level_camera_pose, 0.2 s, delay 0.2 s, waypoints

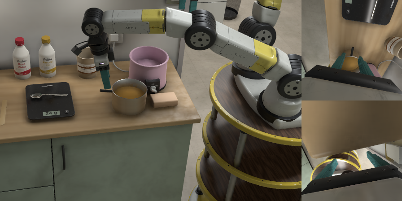R 204 891 1791, 0 100 0, -24 0 97, 110. L -87 1044 1516, 17 97 15, -14 -13 98, 49. Camera 1173, 4 60 80, 100 -7 0
R551723698500600500476500597110 L478761629517597515486487598049

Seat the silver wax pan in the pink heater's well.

L477763629518597517481486597049
